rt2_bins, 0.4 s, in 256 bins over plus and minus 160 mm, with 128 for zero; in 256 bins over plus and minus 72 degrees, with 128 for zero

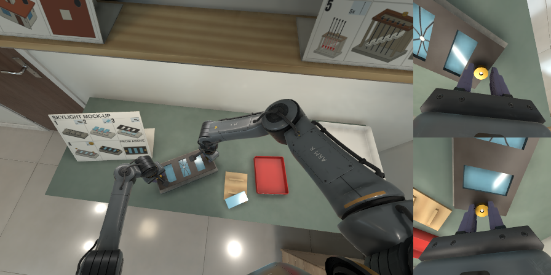R 467 -128 82, 0 1 -100, 93 38 0, 28. L 462 144 81, 0 0 -100, -36 93 0, 38. Base. Camera 215 -21 977, 37 -14 -92, -36 -93 0

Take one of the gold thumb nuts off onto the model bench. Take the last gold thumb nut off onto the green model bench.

0 128 128 128 128 128 97 149 128 128 129 128 128 96 149 128 128 128
